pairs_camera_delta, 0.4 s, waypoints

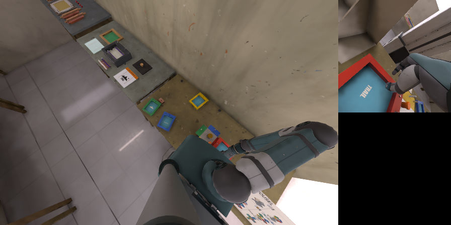R 404 336 903, -16 19 97, -72 65 -25, 16, tips 15 25 124, 15 69 125, 7 44 74. Base. Camera 1901, 0 -36 -93

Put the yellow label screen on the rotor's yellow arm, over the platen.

position x=-17 y=-43 z=-30 rotation rx=+14.4 ry=-1.8 rz=-21.6 grip=+4 thumb thumb_x=+0 thumb_y=-3 thumb_z=+0 index index_x=+0 index_y=+2 index_z=+0 middle middle_x=+0 middle_y=+0 middle_z=-1 | base forward=+0 left=+0 turn_left=+0.0
